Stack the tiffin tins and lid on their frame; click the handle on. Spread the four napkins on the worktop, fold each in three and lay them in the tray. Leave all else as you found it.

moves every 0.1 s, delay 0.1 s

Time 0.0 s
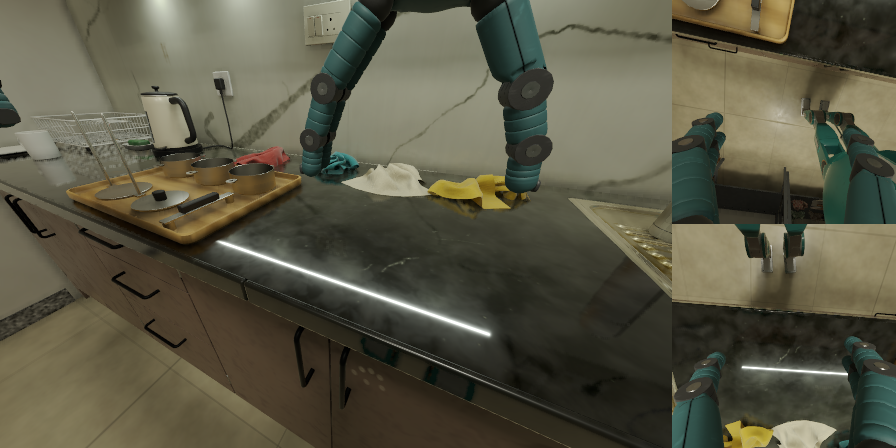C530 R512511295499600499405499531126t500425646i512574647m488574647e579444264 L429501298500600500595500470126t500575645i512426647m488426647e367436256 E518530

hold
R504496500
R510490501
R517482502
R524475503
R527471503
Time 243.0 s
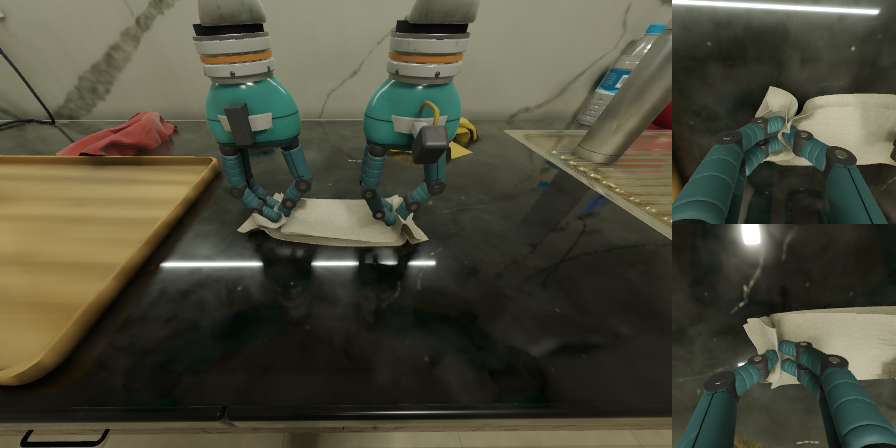C542 R511546308499600500400499502000t500486646i512502646m488503646e581474284 L473547310503600500600497498000t500507645i512493646m488495646e404471283 E500542

L497500500t500524501i500478501m500477501
L497500500t500517501i500484501m500484501
Lt500506500i500493500
L498501500t500501500i500496500
L497501500
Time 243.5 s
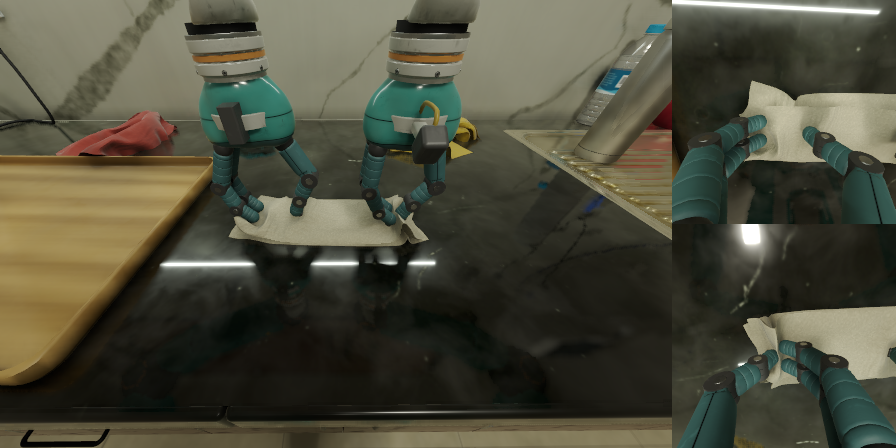C542 R511546308499600500400499502000t500486646i512502646m488503646e581474284 L472547310503600500600497498039t500529645i512473646m488473646e403471283 E500542

R500501500 L497501500
L497501500
L497501500
L497501500
L497501500i500499501
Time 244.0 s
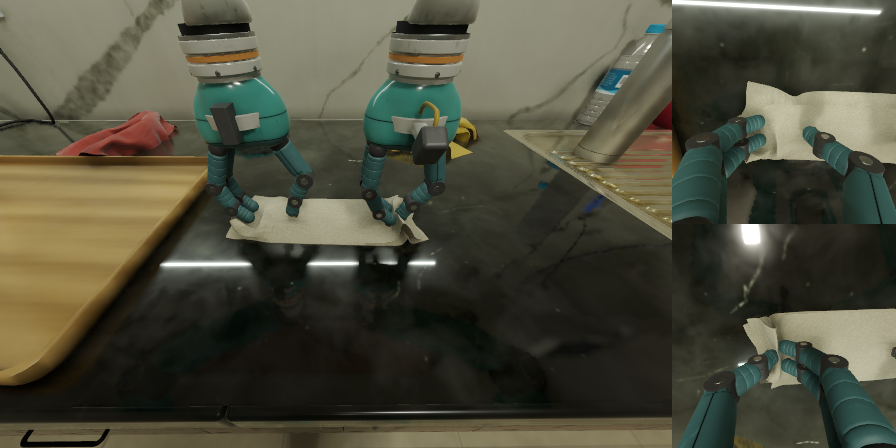C542 R511546308499600500400499502000t500486646i512502646m488503646e581474284 L470547310503600500600497498040t500529645i512472646m488473646e402471282 E500542

L497501500
L497501500m500498501
L497502500
L497501500
L497501500
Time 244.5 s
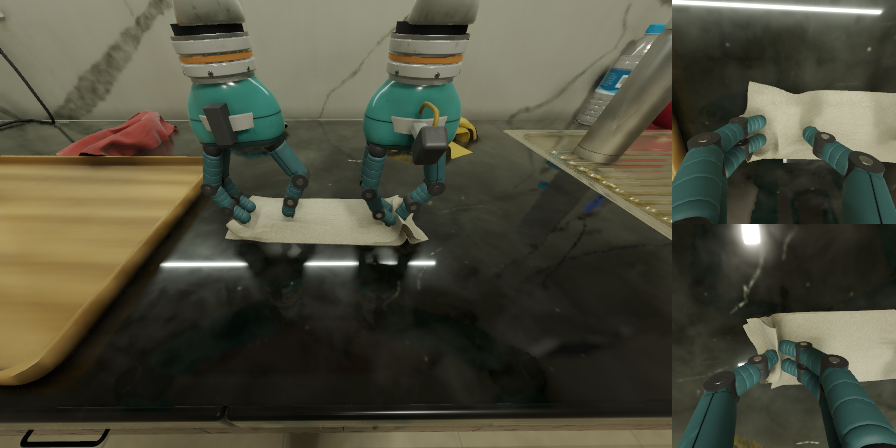C542 R511546308499600500400499502000t500486646i512502646m488503646e581474284 L469547310503600500600497498039t500529645i512473646m488473646e400471282 E500542

L497501501i500497501
L497501501m500497501
hold
Lm500497500
L499502500
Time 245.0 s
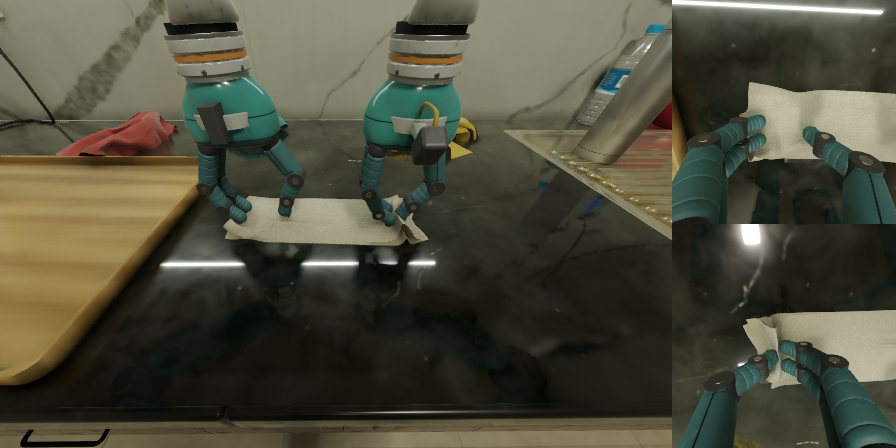C542 R511546308499600500400499502000t500486646i512502646m488503646e581474284 L468547310503600500600497498040t500529645i512473647m488472646e400470281 E500542

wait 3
Li500496500
hold
Lm500498501
hold
Li500497501
hold
hold
Li500498501
hold
L501503500500500499500
L502504500i500498501
L502504500500500498500
L502505500i500499501
L502505500i500500501
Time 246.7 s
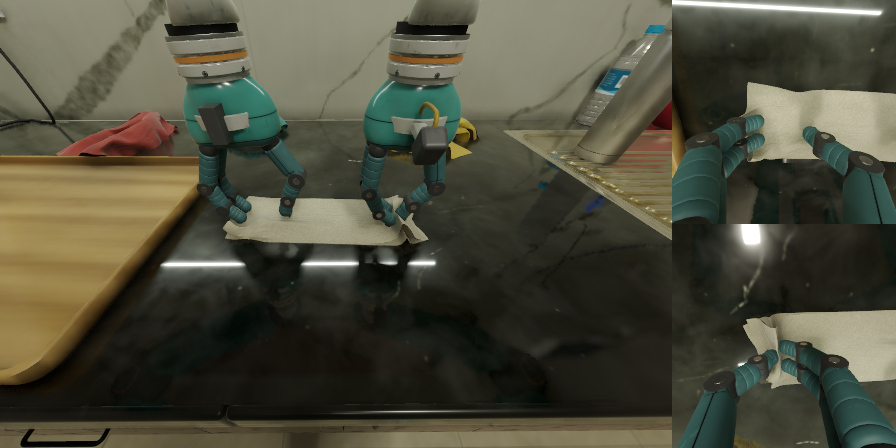C542 R511546308499600500400499502000t500486646i512502646m488503646e581474284 L468547311504600500600496498042t500529645i512470647m488471647e399471281 E500542

Lm500500501
L501504500i500501501
hold
Li500502500m500501500
hold
Lm500501500
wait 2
Lt500496500i500505500m500505500
L502504500
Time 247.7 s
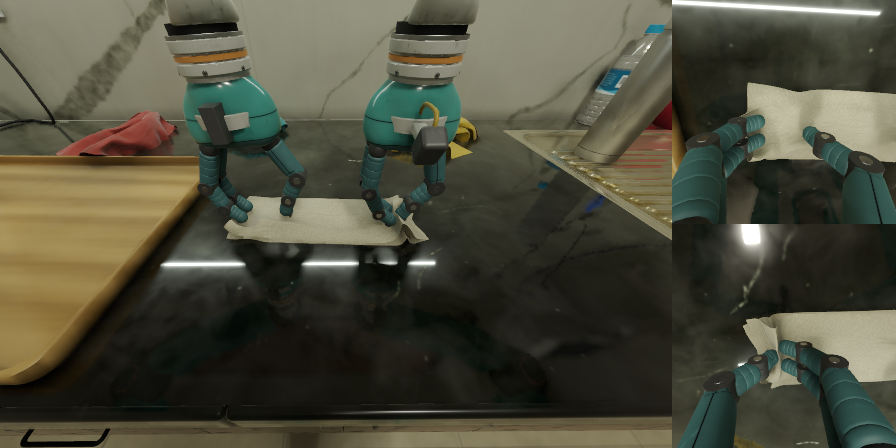C542 R511546308499600500400499502000t500486646i512502646m488503646e581474284 L468547311504600500600496498041t500529645i512471647m488472647e400471281 E500542

L503504500t500496500i500505500m500505500
L504504500t500496500i500505500m500504500
L504503500t500496500m500504500
L504503500t500496500i500504500m500504500
L504503500t500496501i500504501m500504501
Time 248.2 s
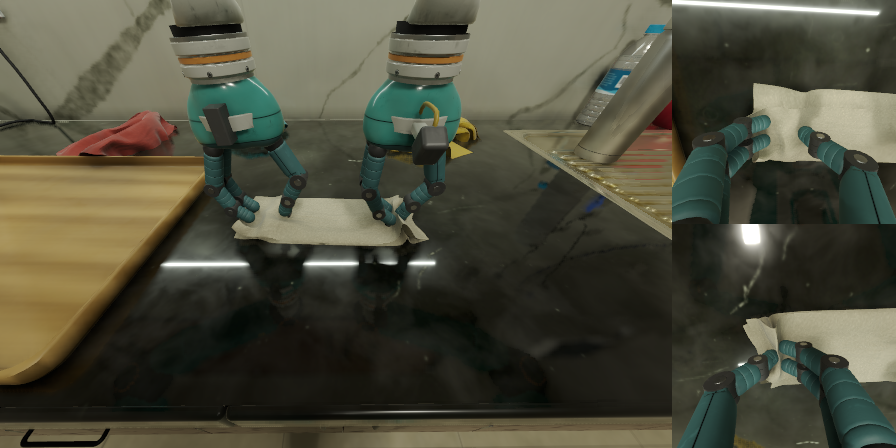C542 R511546308499600500400499502000t500486646i512502646m488503646e581474284 L470547311504600500600496498028t500523645i512478646m488478646e400471282 E500542

L504503500t500496501m500503501
L504504500t500495500i500503501m500503501
Lt500494499i500504500m500504500
L503505499t500494499i500504500m500504500
L504504499t500495500i500504501m500504501
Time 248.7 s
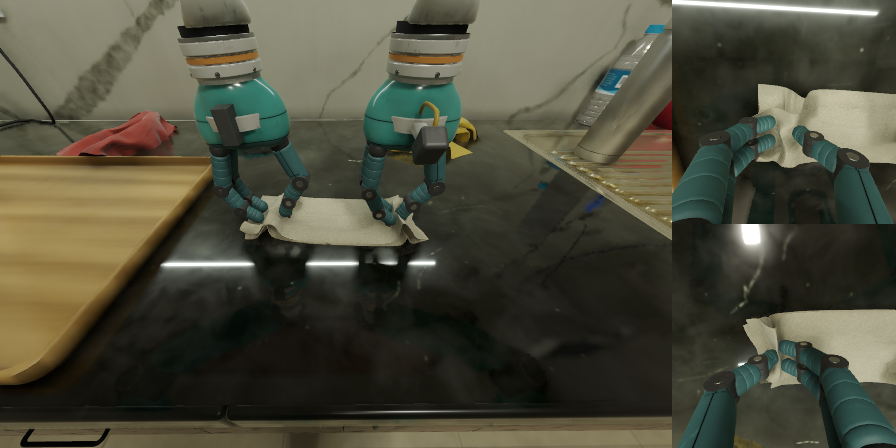C542 R511546308499600500400499502000t500486646i512502646m488503646e581474284 L471548311505600500600495498016t500517646i512483646m488484646e401471282 E500542

L504504500t500496500i500503501m500503501
L504505500t500496500i500503501m500503501
L504505500t500495500i500504500m500504500
L504504499i500504500
L503504499t500495500i500504501m500504501
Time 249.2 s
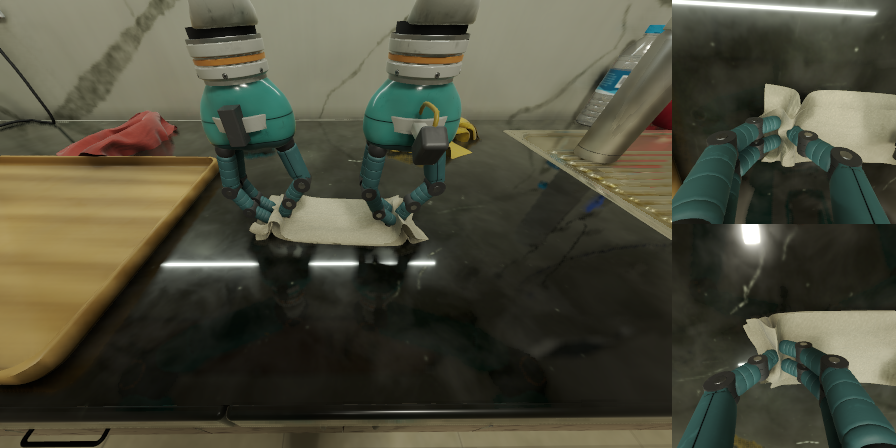C542 R511546308499600500400499502000t500486646i512502646m488503646e581474284 L473548311505600500600495498005t500511646i512489646m488490646e403472283 E500542

L503505500t500494500
L503505500t500499499i500505500m500505500
Lt500493497i500505498m500505498
L501505499t500485492i500511495m500511495
Lt500477488i500516492m500516492
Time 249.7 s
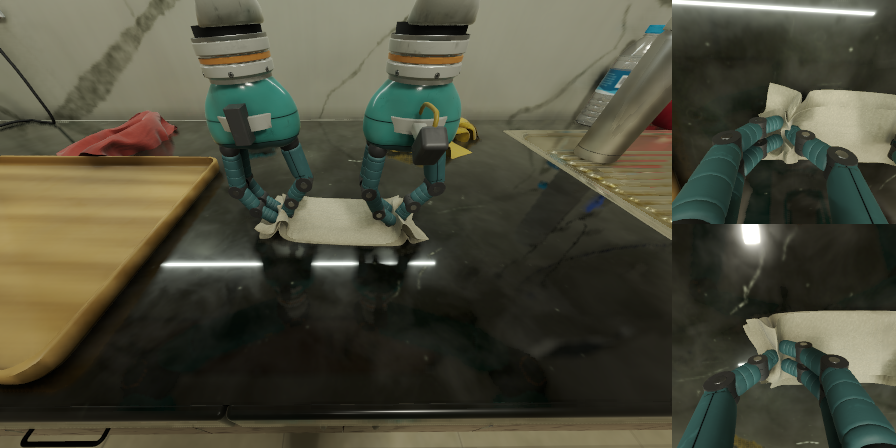C542 R511546308499600500400499502000t500486646i512502646m488503646e581474284 L474548311505600500600495498000t500510646i512492647m488492647e403472283 E500542

Lt500477487i500516492m500516492
Lt500478488
Li500515493
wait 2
R501498500 L500501500
R501494500 L500497500
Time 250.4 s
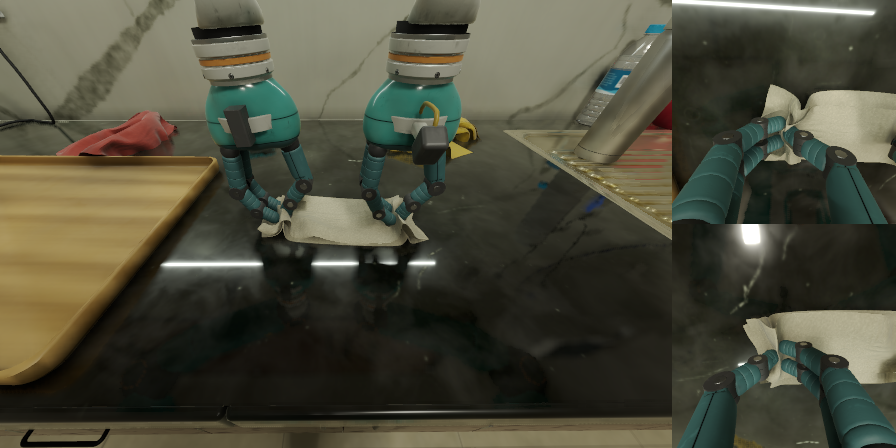C542 R511546308499600500400499502000t500486646i512502646m488503646e581474284 L474548310505600500600495498000t500507645i512494645m488493646e403472283 E500542

R500490500 L500492500500499501500
R500487501 L500488500
R500484502500499501500 L500485501
R500483503 L500483504500499501500
R501485507 L500484507
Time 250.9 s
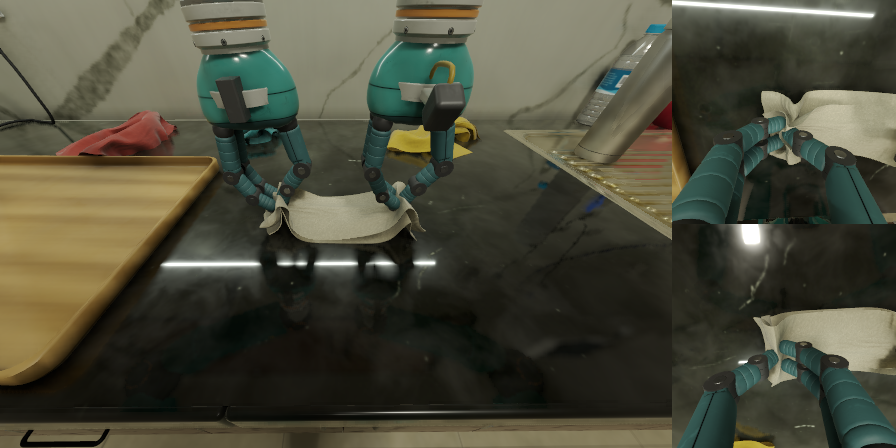C542 R512539308498600501400498501000t500486646i512502646m488503646e582471284 L474542311504600500600496499000t500506645i512494645m488493646e403469283 E500542

R501488512 L500487510
R500490516500500501500 L500489515
R500491517 L500491517
R501492518e495493503 L500492518
R500493519e494493503 L500491518
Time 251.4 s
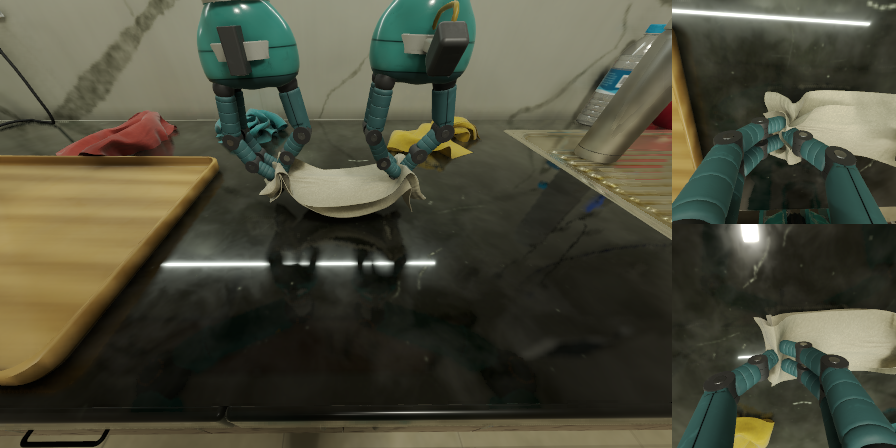C542 R512532316498600500400498500000t500486646i512502646m488503646e581467285 L474535318503600500600497500000t500506645i512494645m488493646e405465284 E500542

R500494516500500501500 L500492516
R500494513 L500494513
R501496510 L500496509
R500497507 L500497507
R500499504 L500499504
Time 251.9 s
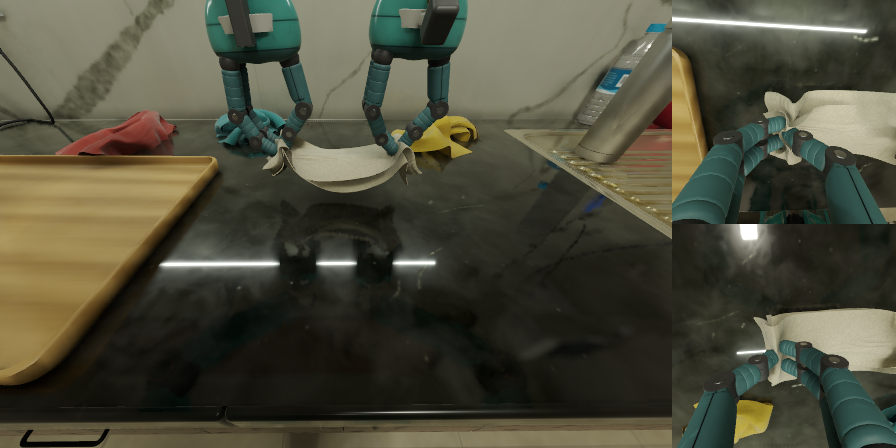C542 R512529323497600501400497500000t500486646i512502646m488503646e578465286 L474531325504600500600496500000t500506645i512494645m488493646e408464285 E500542

hold
hold
hold
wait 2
B500502500
B500505500
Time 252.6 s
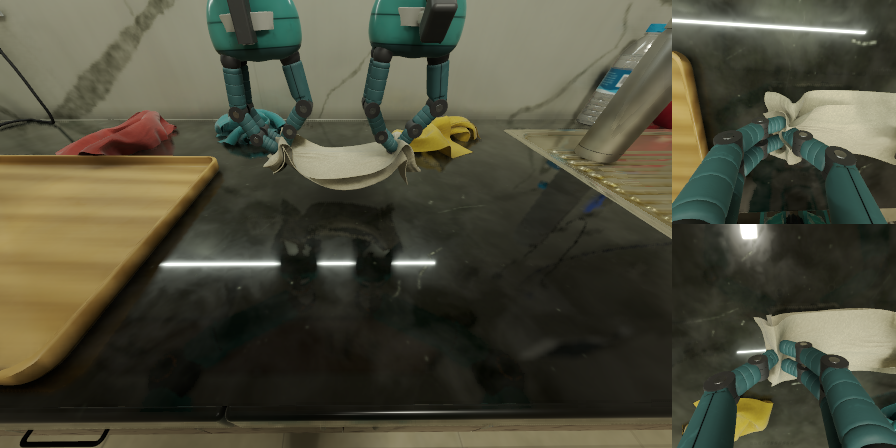C542 R512529324497600501400497500000t500486646i512502646m488503646e578465286 L474531326504600500600496500000t500506645i512494645m488493646e409463286 E500542

L499500500 B500508500
B499512500
B499516500
B499519500
B499521500
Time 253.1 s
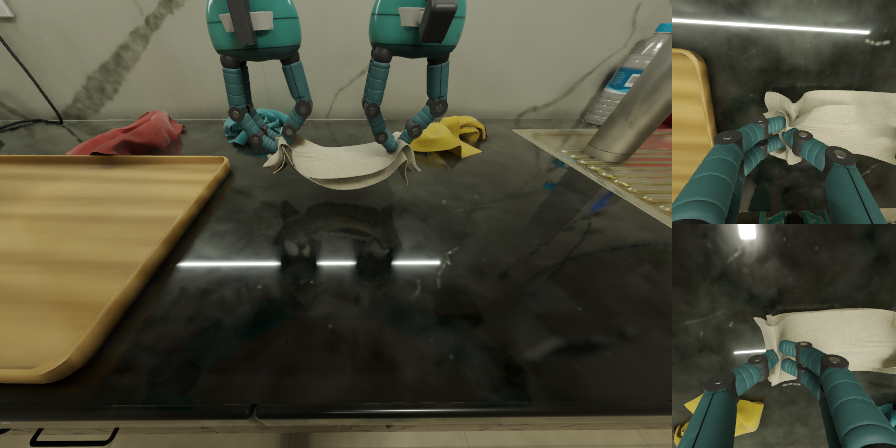C542 R519530324497600501400497500000t500486646i512502646m488503646e586466286 L480532325503600500600497500000t500506645i512494645m488493646e416464285 E500542

B499524500
B499527499
B499530499
B499532500
B499533500
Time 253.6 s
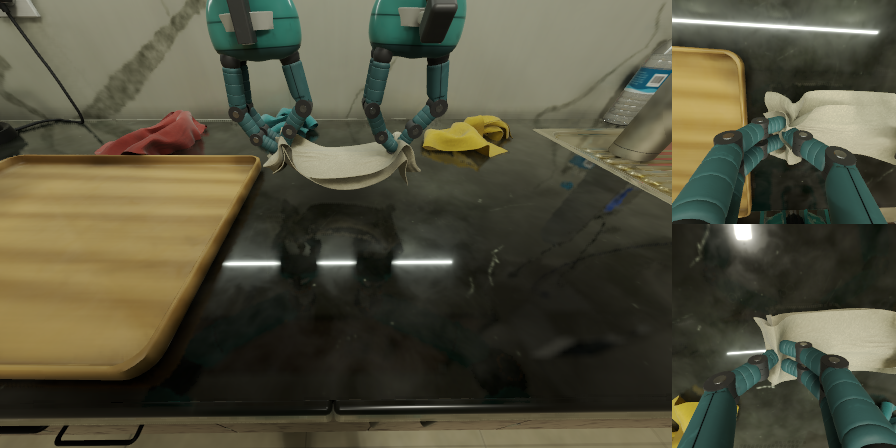C542 R520529326497600501400497501000t500486646i512502646m488503646e587465287 L481531328503600500600497499000t500506645i512494645m488493646e418463288 E500542

B499534500
B499536500
B499537499
B498538499
B498538500
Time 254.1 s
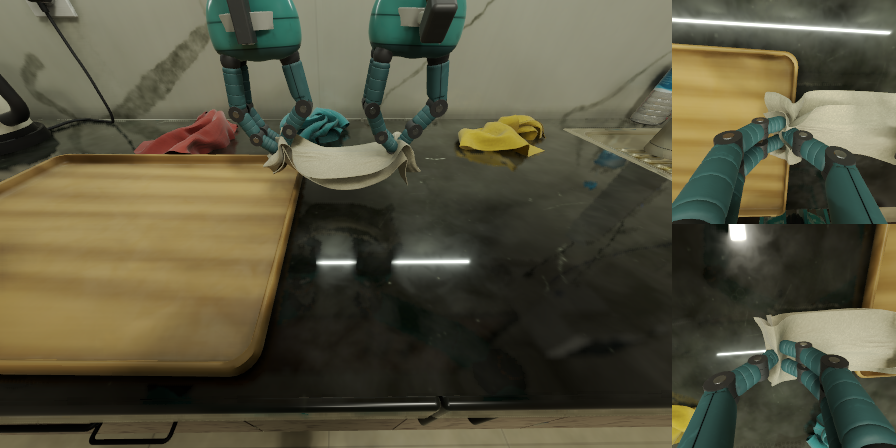C542 R515530323497600501400497501000t500486646i512502646m488503646e583466284 L476532325504600500600496499000t500506645i512494645m488493646e413464285 E500542

B498538500
B499538500
B499537500
B499536499
B499535499
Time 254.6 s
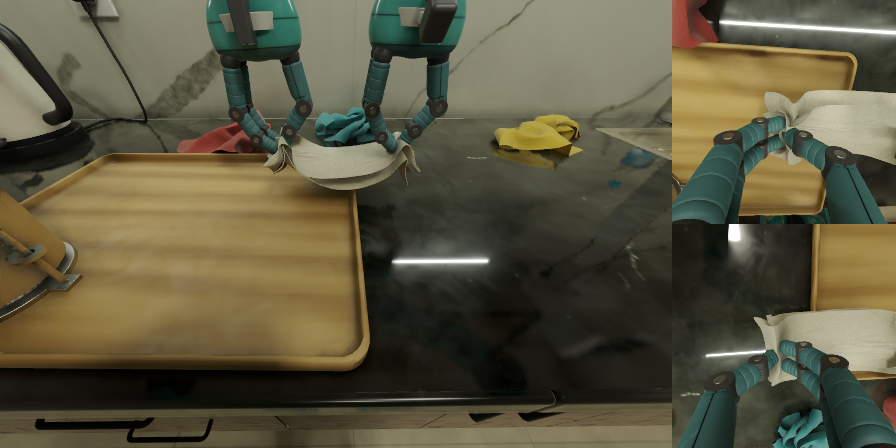C541 R516527325497600501400497501000t500486646i512502646m488503646e584463287 L477529327504600500600496500000t500506645i512494645m488493646e415462287 E500542

B498534500
B498532500
B499529500
B499527500
B499524500
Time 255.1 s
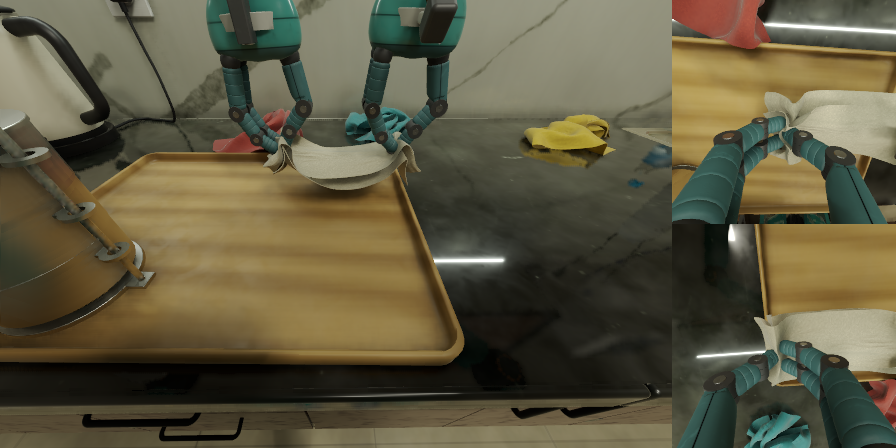C542 R518530323497600501400497501000t500486646i512502646m488503646e586466285 L480532325504600500600496500000t500506645i512494645m488493646e417465285 E500542

B499521499
B500518499
B500516500
B499512500
B499509500
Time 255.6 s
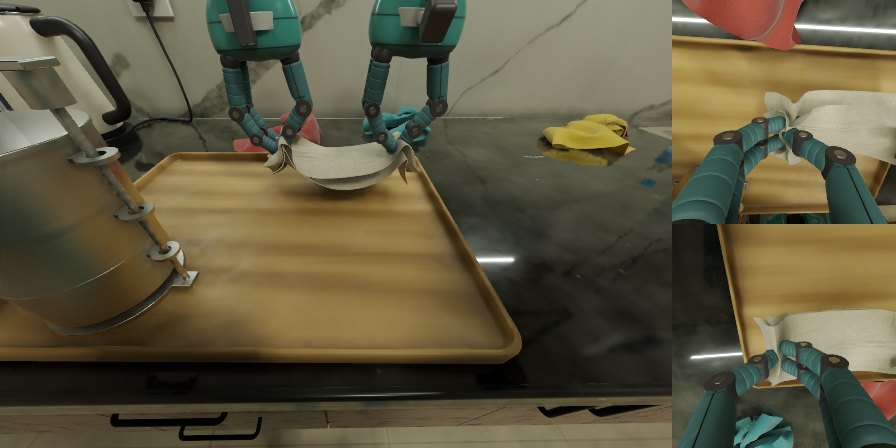C542 R518528324497600501400497500000t500486646i512502646m488503646e585464286 L479530326504600500600496500000t500506645i512494645m488493646e416463285 E500542

B500505500
hold
hold
hold
hold
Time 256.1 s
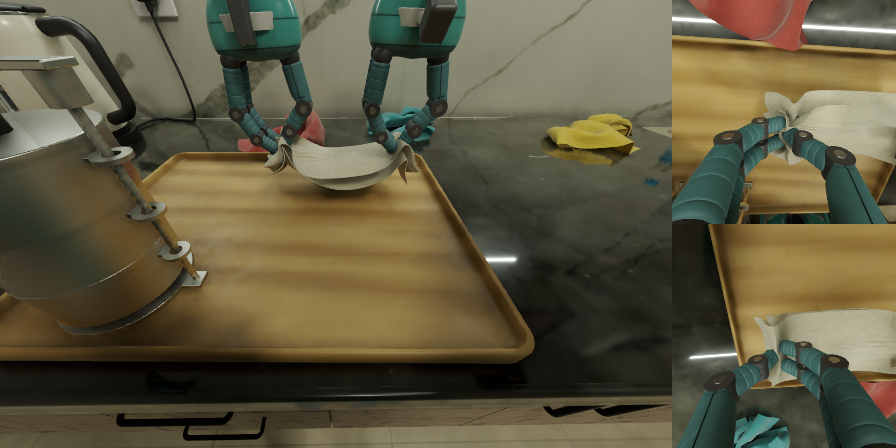C542 R519528326497600501400497500000t500486646i512502646m488503646e585464288 L480530328504600500600496500000t500506645i512494645m488493646e415463287 E500542

hold
hold
hold
R497499501 L497499501
R493498501 L493498501
R488499502 L488498502
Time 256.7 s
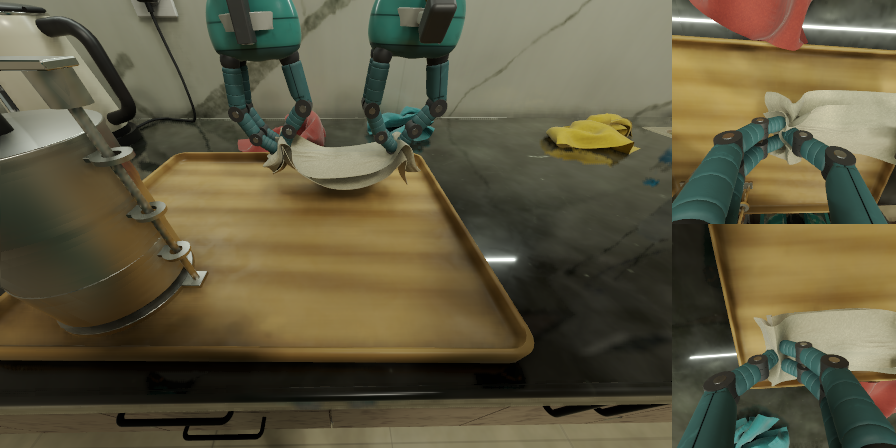C542 R518528326497600501400497500000t500486646i512502646m488503646e584464288 L480530328503600500600497500000t500506645i512494645m488493646e415462287 E500542

R485500503 L484500502
R480500503 L481500503
R477500504 L478500504
R476501504500499500500 L477500504
R477502504 L477501504
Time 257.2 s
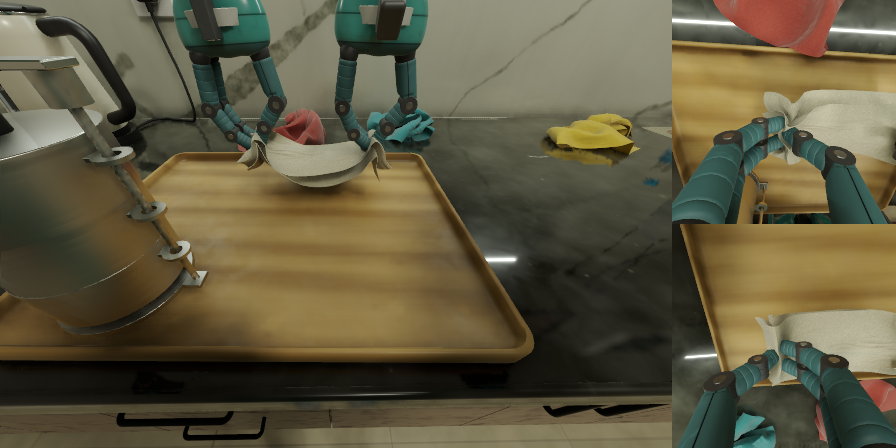C542 R510528327497600500400497500000t500486646i512502646m488503646e575465290 L472529329504600500600496500000t500506645i512494645m488493646e409462285 E500542

R477501504 L477500504501500500500
R477501504 L477501504
R478504504 L478504503
R480508503 L480508503
R483513503 L484513504
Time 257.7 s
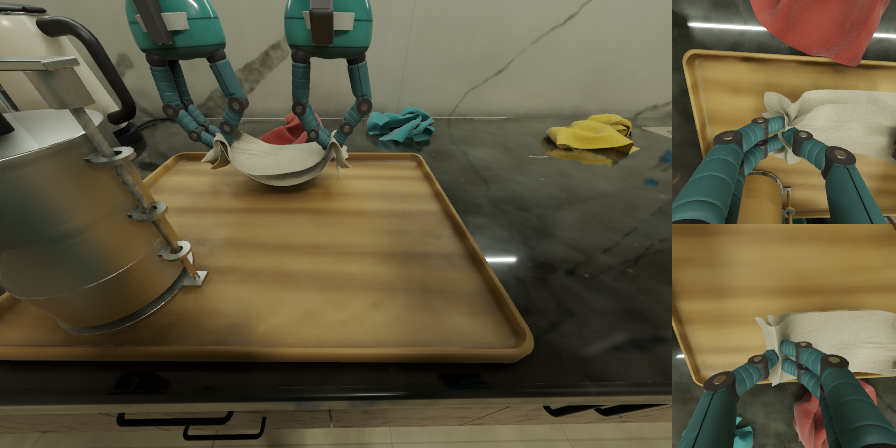C542 R497529329497600500400497500000t500486646i512502646m488503646e562466292 L459530331504600501600496500000t500506645i512494645m488493646e401462280 E500542

R485517504 L486517505
R488520506 L488519506
R490519508 L489519508
R492517508 L492517507
R493514506 L494514507
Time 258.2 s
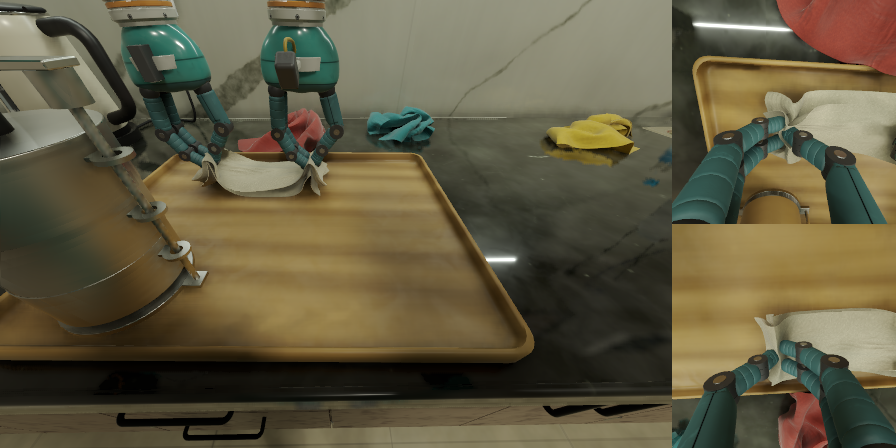C542 R489537332497600500400497500000t500486646i512502646m488503646e551471291 L450538333504600500600496500000t500506645i512494645m488493646e398467279 E500542

R495511504 L495511505
R497508503 L497508503500499500500
R498505502 L498504502
hold
L500501500
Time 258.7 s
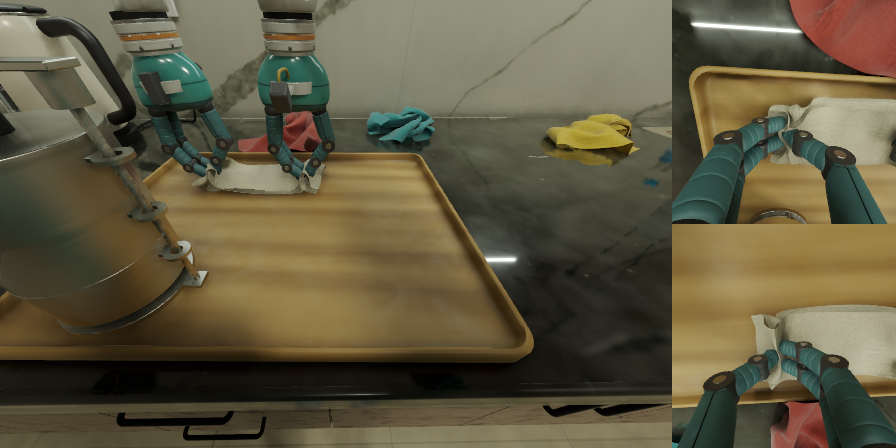C542 R486543335497600500400497500000t500486646i512502646m488503646e546474290 L447544336504600500600496501000t500506645i512494645m488493646e399469279 E500542

R500500500
hold
hold
hold
R500501500
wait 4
Rt500520490i500488493m500487493 Lt500483490i500511494m500512494
R501501500t500506496i500503498m500502498 L499500500t500498497i500498499m500499499
R502501500t500491499i500520500m500518500 L497500500t500516500i500483501m500484501
R503500501t500484500i500524501m500523501 L497501501t500523501i500478502m500479501
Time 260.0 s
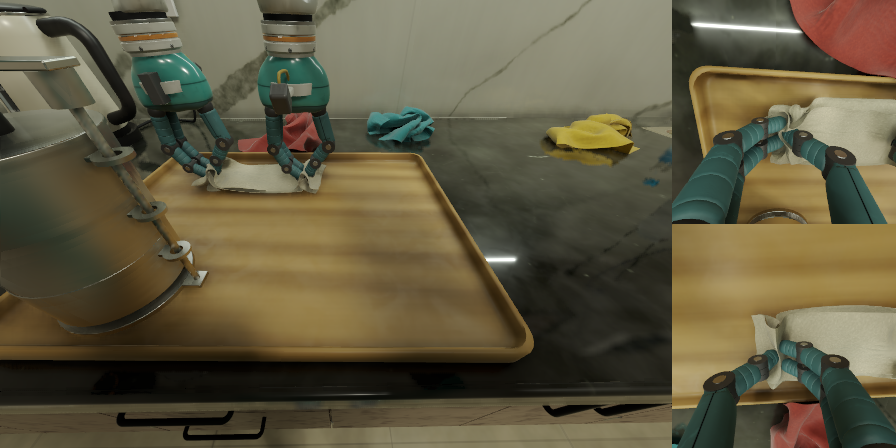C542 R486544335497600500400497500000t500486645i512504646m488504646e547475290 L447544336504600500600496501000t500506645i512494645m488493646e399469279 E500542

R503499501t500482501i500523501m500523501 L498500501t500524501i500479501m500480501
R503500500t500486501i500512501m500513501 L498500500t500512500i500489500m500489500
R502500500t500496500m500505500 L498500500t500504500m500496500
R502500500 L498500500i500499500
R502500500i500498500m500498500 L497500500t500499500
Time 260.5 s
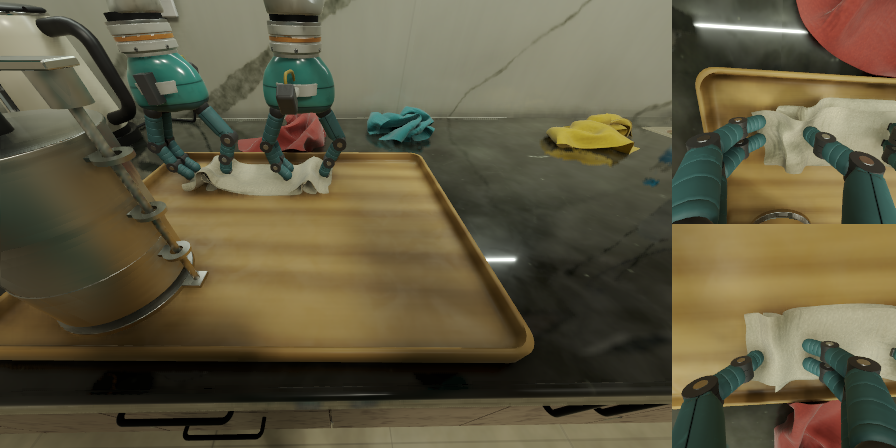C542 R487544335497600500400497500043t500468645i512528647m488528647e548475290 L446545336503600500600496501041t500530645i512472646m488472646e398469279 E500542

R503501500t500507499i500493499m500494499 L497501500
R503501500t500512497i500489497m500489497 L497502500
R502502500t500512497i500490497
R502502500t500506499i500494499m500494499 L497501500
R503502500t500492503i500509502m500508502 L497502500
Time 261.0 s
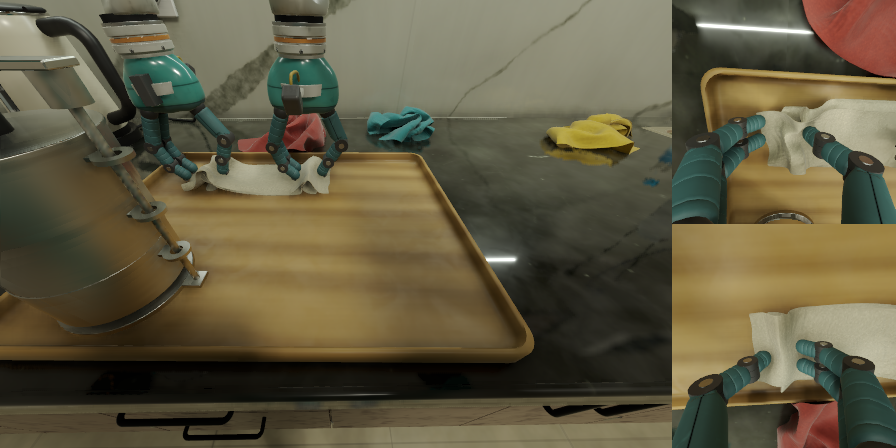C542 R488544335497600500400497500027t500477644i512521645m488521645e550475290 L445545336504600500600496501040t500529645i512472646m488472647e398469278 E500542

R503501500t500490503 L497502500
R502501500 L498502499
R503502500t500494501 L497502500
R503502500 L497502500i500499501
R503502500t500495500 L497502500t500500501
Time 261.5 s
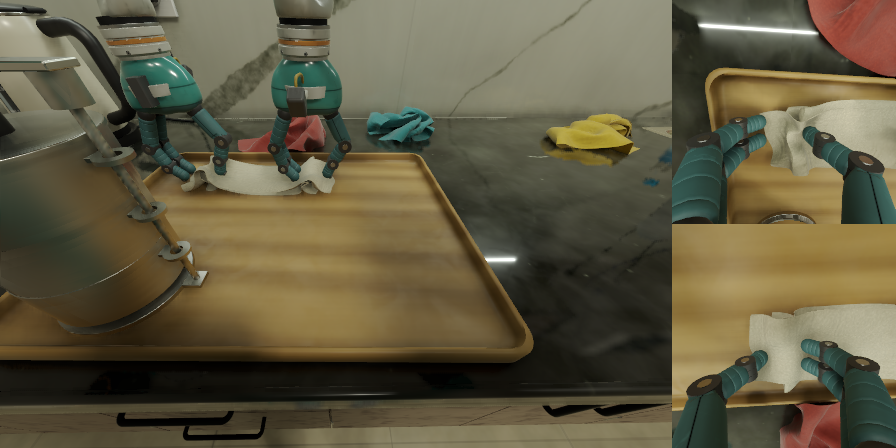C542 R490544335497600501400497500036t500473645i512527646m488527646e551475290 L443545336504600501600496501039t500529645i512473646m488473646e397470278 E500542

R503502500t500495501m500501500 L496501500m500498501
Rt500495501i500501500 Li500497501m500497501
Rm500501500 L498502500t500498500i500496501
Rt500495501 Li500496501
Lt500498499i500495501m500497501
Lt500498499
Lt500498499i500495501
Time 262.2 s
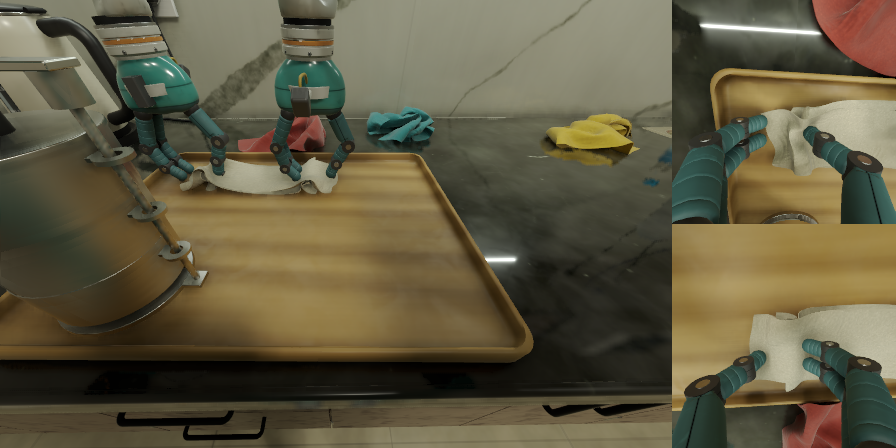C542 R491544335496600501400496500039t500472645i512528646m488528646e552475291 L442545336504600501600496501039t500529645i512474646m488473647e396470278 E500542

Li500495501
Ri500501501 Lm500496501
R501498500t500494502 L499499500i500494501
R501492500m500500501 L499493500
R501483500t500497501 L498484500m500497500
R503475499t500503499i500499499m500499500 L498475500i500501500m500501499
R507473497500499499500t500504499 L496472500500500501500t500501500i500503499m500502499
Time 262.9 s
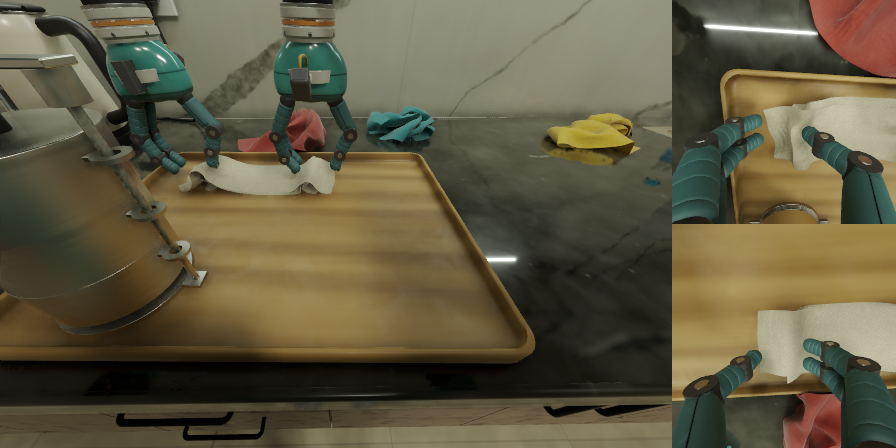C542 R491540335497600500400497500045t500466647i512529647m488529647e553473291 L442542336503600500600497501042t500528645i512468647m488470647e396468277 E500542

R513475495499499498500 L493473500500501502500i500504499
R515479494499500498500 L491477500499501503500
R512484495499500498500 L491482501m500501500
R507491497 L494490501
R503497499500500499500 L497496500500500501500
